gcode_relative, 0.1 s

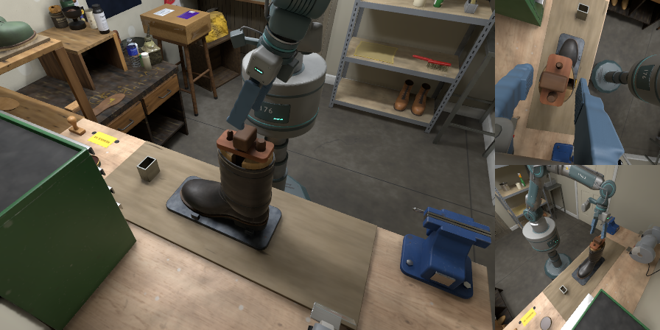R 598 60 1272, -6 -32 -95, -99 15 1, 69. Base. Camera 1098 219 1627, -66 -22 -72, -33 94 1

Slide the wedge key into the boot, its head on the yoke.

G91 G1 X-16.7 Y-2.3 Z9.6
